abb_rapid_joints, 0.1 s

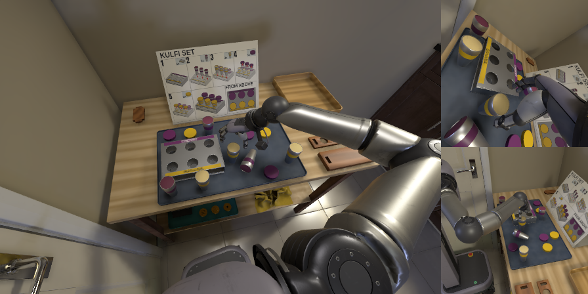R joints 99 80 75 119 -85 -47 -12, 447 -191 927, 0 0 -100, 67 74 0, 69, tips 13 -1 105, 20 80 105, 5 80 105, -8 34 56. Torso joints 763. Base. Head -19 55. Camera 118 -26 1424, 54 -19 -82, -33 -94 0
MoveAbsJ [98.7,79.7,74.5,118.6,-84.8,-46.8,-12.0], vmax, fine, tool0;
g_MoveTo 68.6;
Set_thumb [12.7,-1.2,104.6];
Set_index [19.8,79.9,105.1];
Set_middle [5.2,80.0,105.3];
Set_ring [-8.5,33.7,55.7];
Set_torso [762.5];
Set_base [0.0,0.0,0.0];
Set_head [-19.5,55.2];

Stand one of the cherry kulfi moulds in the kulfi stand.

MoveAbsJ [97.2,79.4,73.1,118.2,-86.2,-44.4,-12.3], vmax, fine, tool0;
g_MoveTo 59.8;
Set_thumb [12.7,2.8,104.6];
Set_index [19.8,73.9,105.1];
Set_middle [5.2,75.0,105.3];
Set_ring [-8.5,34.0,55.6];
Set_base [-0.3,-0.2,0.0];
Set_head [-19.4,55.1];
